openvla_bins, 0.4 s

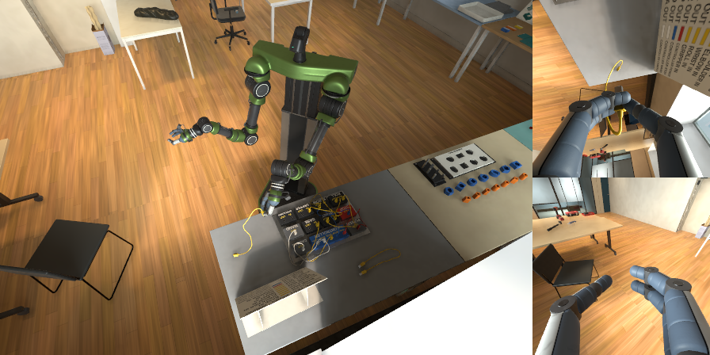R -575 -244 1654, -90 2 43, 22 -83 51, 25, tips 0 -21 146, 12 20 147, -12 20 147. L -6 165 1313, -37 72 59, 14 67 -73, 0, tips 0 10 144, 12 3 140, -12 -14 146. Base. Camera 1520, -1 -60 -80

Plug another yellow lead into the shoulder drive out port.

128 128 128 128 128 128 50 128 128 128 128 128 128 128 128 128 146 139 161 127 133 137 0 128 128 128 128 128 128 128 128 128 128 128 128
